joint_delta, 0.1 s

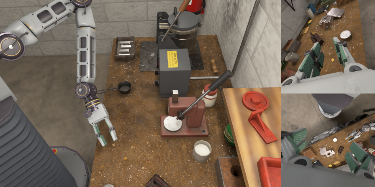R joints 154 15 -103 86 -29 101 -110, 350 43 667, 0 0 -100, 0 100 0, 112. L joints 25 103 -71 136 -39 -27 -76, 458 357 160, 84 -23 -49, -37 -90 -22, 38. Torso joints 472. Camera 937 161 1018, -50 41 -76, 69 72 -6

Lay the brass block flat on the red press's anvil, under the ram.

R500500500500500500500500 L485397459455484351578500
